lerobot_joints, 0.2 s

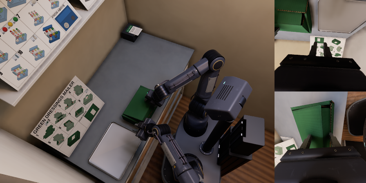R joints -62 -2 -29 119 -38 63 -28, 365 -157 112, 35 -10 -93, -90 25 -37, 61. L joints -57 -4 -11 116 -47 49 49, 397 57 207, 68 -18 -71, 26 97 0, 21. Torso joints 339. Base. Camera 180 425 1364, 20 -45 -87, -96 -25 -9
{"right_j1.pos": -61.6, "right_j2.pos": -2.0, "right_j3.pos": -28.9, "right_j4.pos": 119.3, "right_j5.pos": -38.2, "right_j6.pos": 63.2, "right_j7.pos": -27.6, "right_grip.pos": 55, "left_j1.pos": -57.4, "left_j2.pos": -4.4, "left_j3.pos": -10.6, "left_j4.pos": 115.7, "left_j5.pos": -47.3, "left_j6.pos": 49.5, "left_j7.pos": 49.4, "left_grip.pos": 19, "t1.pos": 338.7, "forward.pos": 0.0, "left.pos": 0.0, "turn_left.pos": 0.0}

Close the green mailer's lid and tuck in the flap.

{"right_j1.pos": -60.3, "right_j2.pos": -0.3, "right_j3.pos": -30.0, "right_j4.pos": 116.8, "right_j5.pos": -29.8, "right_j6.pos": 66.4, "right_j7.pos": -33.7, "right_grip.pos": 76, "left_j1.pos": -57.4, "left_j2.pos": -4.4, "left_j3.pos": -10.6, "left_j4.pos": 115.7, "left_j5.pos": -47.2, "left_j6.pos": 49.5, "left_j7.pos": 49.3, "left_grip.pos": 19, "t1.pos": 338.6, "forward.pos": -0.1, "left.pos": -0.1, "turn_left.pos": 0.0}
